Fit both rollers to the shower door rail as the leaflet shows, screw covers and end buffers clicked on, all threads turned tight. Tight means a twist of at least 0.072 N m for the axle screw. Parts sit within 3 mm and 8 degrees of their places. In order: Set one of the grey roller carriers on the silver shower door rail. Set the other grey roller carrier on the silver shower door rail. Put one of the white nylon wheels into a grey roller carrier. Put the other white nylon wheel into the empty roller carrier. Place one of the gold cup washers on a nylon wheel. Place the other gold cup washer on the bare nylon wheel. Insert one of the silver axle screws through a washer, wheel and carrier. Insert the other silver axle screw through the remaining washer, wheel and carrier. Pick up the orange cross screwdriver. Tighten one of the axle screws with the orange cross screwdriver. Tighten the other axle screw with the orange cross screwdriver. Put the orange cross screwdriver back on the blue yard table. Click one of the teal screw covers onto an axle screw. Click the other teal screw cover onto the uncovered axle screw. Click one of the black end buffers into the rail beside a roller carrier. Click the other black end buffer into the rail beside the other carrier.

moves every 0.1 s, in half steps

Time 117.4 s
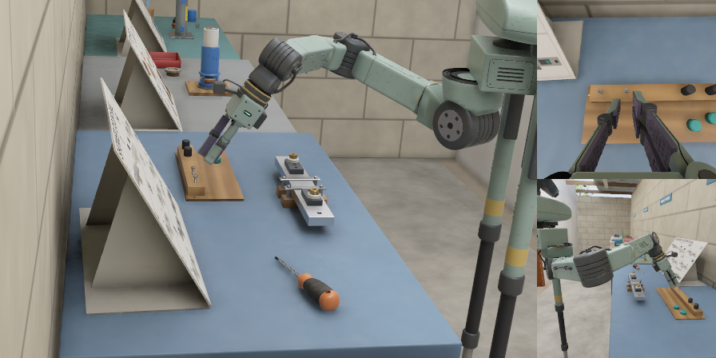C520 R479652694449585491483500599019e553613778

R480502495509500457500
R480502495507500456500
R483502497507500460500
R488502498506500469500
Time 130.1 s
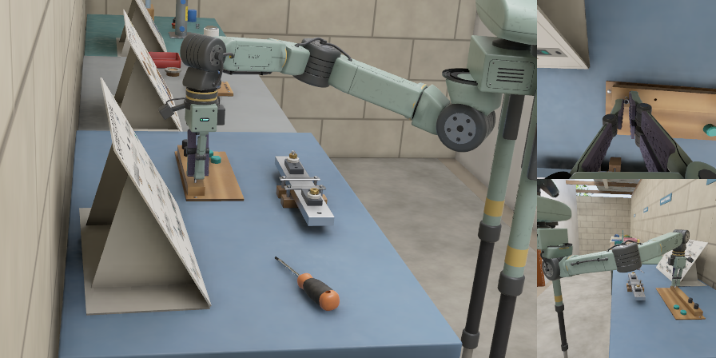C520 R475657680500600500475500597008e534611746

R500470500
R512454495
R530450487
R555454476
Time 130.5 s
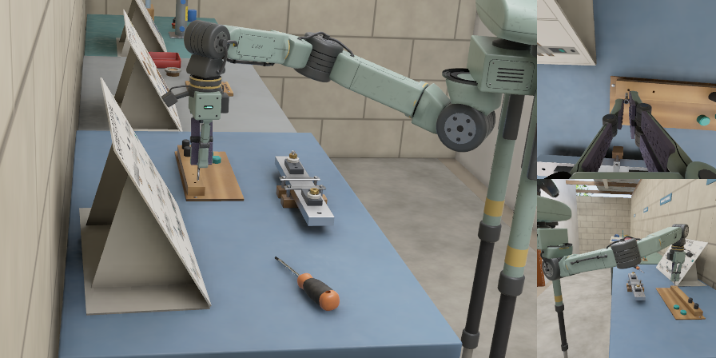C520 R477649679500600500475500597008e535607746

R580458465
R597468458e509486512
R608474455e508486509
R612480453
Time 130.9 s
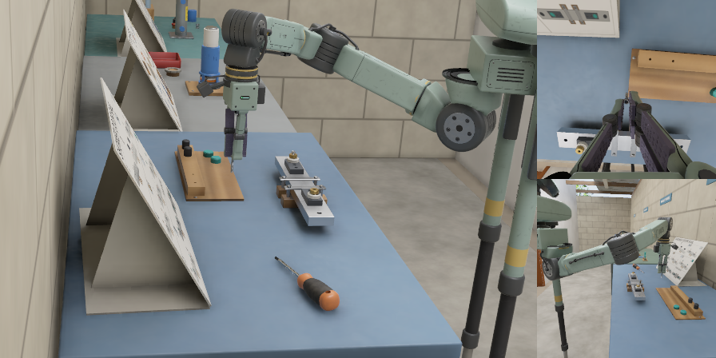C520 R494642672499600500475500597008e538603748

R613482451
R604486455
R594490459
R580494465
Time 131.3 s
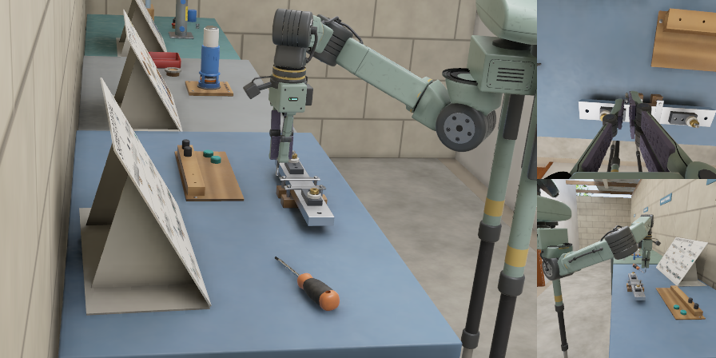C520 R519638662499600500475499597008e539598747

R567496471
R556500474
R549502479
R539508483
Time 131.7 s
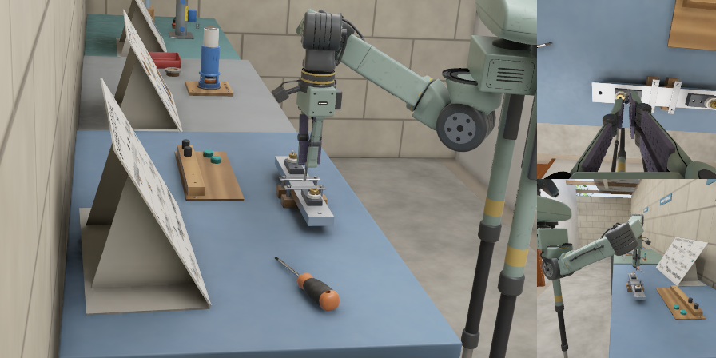C520 R530638657500600500475500597008e539595744

R525512489
R513512494
hold
hold
